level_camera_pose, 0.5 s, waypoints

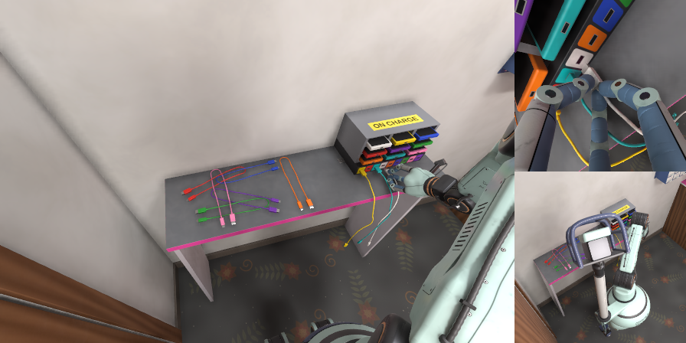R 487 648 520, -19 63 75, 26 77 -58, 3, tips 0 -16 150, 5 4 145, -6 2 146. Base. Head -15 50. Camera 1524, 0 77 64, 100 0 0
R622662380481563575526577442003t500500500i500500500m500500500 B500500500 E500500

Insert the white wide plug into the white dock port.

R622662381481562576526578443005t500504499i485494490m513491491
